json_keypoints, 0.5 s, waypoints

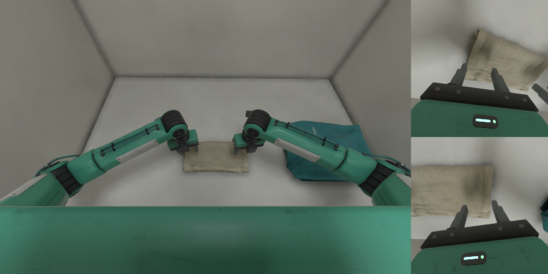R 480 -161 901, 5 3 -100, 17 -99 -2, 58. L 483 71 901, 7 -14 -99, 17 -97 15, 58. Base. Head 0 57. Camera 125 0 1568, 54 0 -84, 0 -100 0
{"right": {"points": [474.0, -165.4, 1020.4, 473.1, -122.8, 901.6, 486.3, -200.0, 899.7]}, "left": {"points": [475.0, 88.3, 1019.9, 489.6, 33.3, 907.2, 476.3, 109.6, 895.5]}, "base": [0.0, 0.0, 0.000], "head": [-0.001, 0.998]}

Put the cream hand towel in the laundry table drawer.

{"right": {"points": [485.5, -173.0, 1013.3, 485.0, -119.9, 898.0, 484.1, -202.0, 889.8]}, "left": {"points": [489.5, 82.8, 1014.2, 488.4, 29.1, 899.3, 488.7, 111.0, 890.5]}, "base": [-0.2, 0.0, 0.000], "head": [-0.001, 0.996]}
